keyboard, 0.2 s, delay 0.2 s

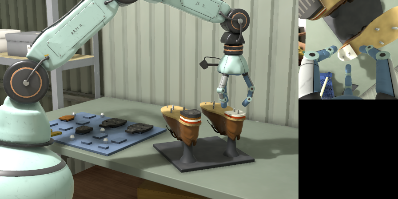R 255 322 1345, 0 100 1, 69 0 73, 64, tips 0 -40 147, 34 20 147, -35 20 147. Base. Camera 1295, 0 23 97, 100 1 0

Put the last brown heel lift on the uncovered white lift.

> a36 r5 w26
